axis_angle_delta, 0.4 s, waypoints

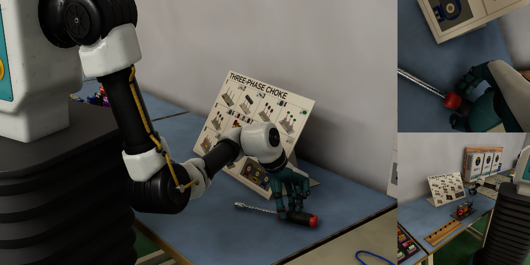R 422 -375 22, -18 -28 -94, 98 -8 -16, 43, tips 15 18 124, 24 75 125, 7 75 126, -10 40 65, -21 39 59. Base. Camera -652 -810 663, 78 51 -35, 54 -84 -1

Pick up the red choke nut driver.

position: 0.0 0.0 1.6; gripper: 4.5; thumb: 0.0 0.0 0.0; index: 0.0 0.2 0.0; middle: 0.0 0.0 0.0; ring: 0.0 0.0 0.1; little: 0.0 0.0 0.0
base: 0.0 0.0 0.0
